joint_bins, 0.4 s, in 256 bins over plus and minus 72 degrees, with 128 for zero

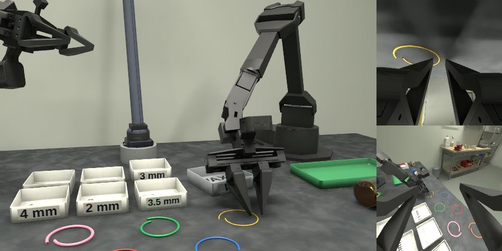R joints 51 -28 132 37 2 136, 306 -156 297, 58 77 -26, 81 -58 11, 66. L joints 54 25 108 -59 34 95, 422 133 16, 63 -5 -77, 11 99 2, 20. Camera 940 -164 267, -94 31 -18, 31 95 0

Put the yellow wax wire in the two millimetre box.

128 128 128 128 128 128 255 128 128 128 128 128 128 13
